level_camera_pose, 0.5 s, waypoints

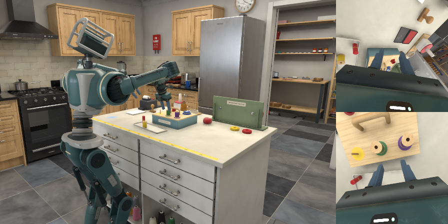R -12 368 1650, 22 95 22, 74 -1 -67, 46. L -245 313 1894, 53 83 19, 45 -46 76, 40. Base. Camera 512, 0 23 97, 100 0 0
R497592663522595522574499433046 L439578723553583519545454576040 B500500500

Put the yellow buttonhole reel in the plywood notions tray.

R458610659521595523575500434046
